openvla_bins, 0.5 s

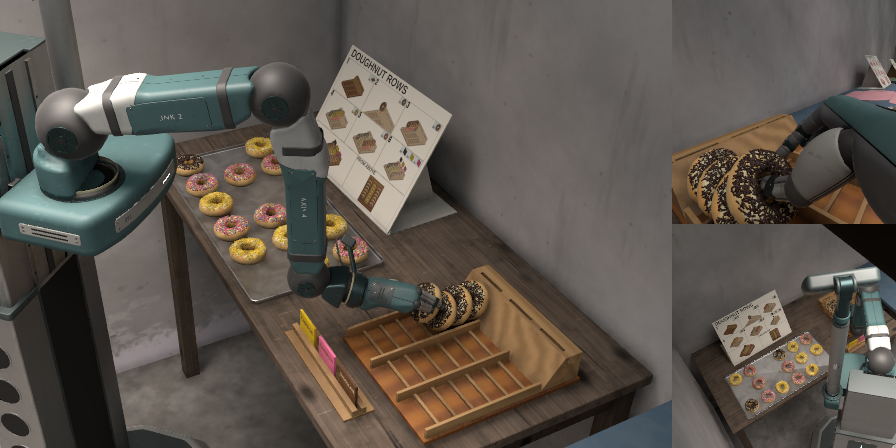R 174 146 1594, 69 25 68, 67 12 -73, 13, tips 15 26 124, 15 65 125, 6 44 64. Base. Camera 1903, 1 -82 -57

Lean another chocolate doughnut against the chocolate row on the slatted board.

128 137 134 128 129 127 0 128 128 128 128 128 128 128 128 128 128 128 128
